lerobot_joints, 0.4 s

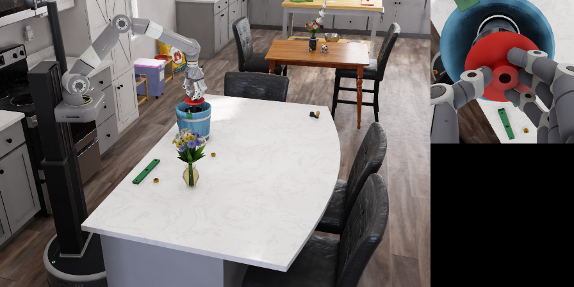R joints -34 40 -20 80 -6 72 27, 658 225 272, 2 -1 -100, 82 -57 2, 31, tips 0 -25 175, 30 15 175, 0 30 179, -30 15 175. Torso joints 956. Base. Camera 918 -2247 1234, -5 89 -46, 100 5 -1
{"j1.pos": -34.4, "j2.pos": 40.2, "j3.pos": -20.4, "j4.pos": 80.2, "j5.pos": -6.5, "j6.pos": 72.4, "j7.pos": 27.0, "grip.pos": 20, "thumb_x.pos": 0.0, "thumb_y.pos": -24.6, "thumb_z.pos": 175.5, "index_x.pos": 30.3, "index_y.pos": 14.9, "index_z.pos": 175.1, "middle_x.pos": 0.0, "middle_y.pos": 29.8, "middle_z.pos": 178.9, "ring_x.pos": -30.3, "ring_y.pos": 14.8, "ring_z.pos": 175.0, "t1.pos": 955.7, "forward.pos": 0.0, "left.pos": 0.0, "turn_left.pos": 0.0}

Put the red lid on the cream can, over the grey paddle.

{"j1.pos": -34.5, "j2.pos": 40.6, "j3.pos": -20.2, "j4.pos": 81.0, "j5.pos": -5.9, "j6.pos": 70.9, "j7.pos": 27.5, "grip.pos": 11, "thumb_x.pos": 0.0, "thumb_y.pos": -10.3, "thumb_z.pos": 170.7, "index_x.pos": 30.3, "index_y.pos": 14.8, "index_z.pos": 175.1, "middle_x.pos": 0.0, "middle_y.pos": 6.9, "middle_z.pos": 171.9, "ring_x.pos": -30.3, "ring_y.pos": 13.0, "ring_z.pos": 174.1, "t1.pos": 955.7, "forward.pos": 0.0, "left.pos": 0.0, "turn_left.pos": 0.0}
